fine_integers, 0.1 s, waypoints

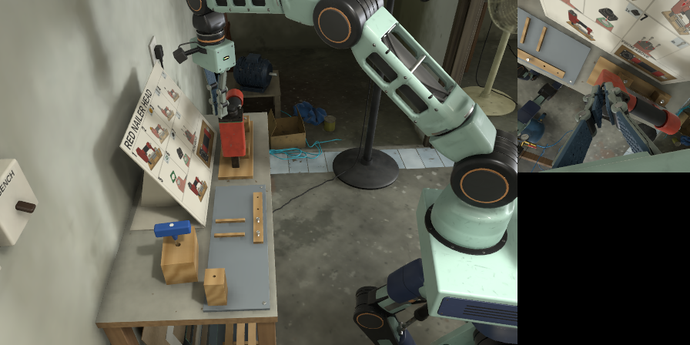R 596 -268 222, 0 -1 -100, 83 -56 0, 7. Base. Camera 293 633 783, 17 -75 -64, -98 -19 -4
59622,-26779,22244,27725,14697,-71,697,0,0,0

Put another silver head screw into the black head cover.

59619,-26825,21619,27785,14549,-50,14,19,-22,0
